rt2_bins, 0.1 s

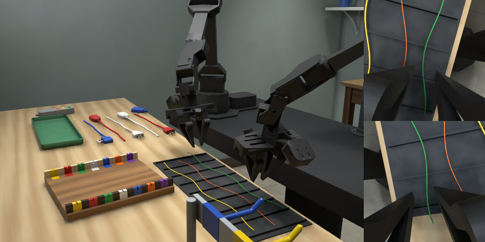R 322 -152 56, -1 24 -97, 100 2 0, 24. L 324 120 58, 1 -24 -97, -100 7 -3, 24. Camera 852 727 420, -46 -84 -28, -87 49 -1

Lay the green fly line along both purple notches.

0 128 128 125 128 128 127 162 128 128 125 127 128 130 162
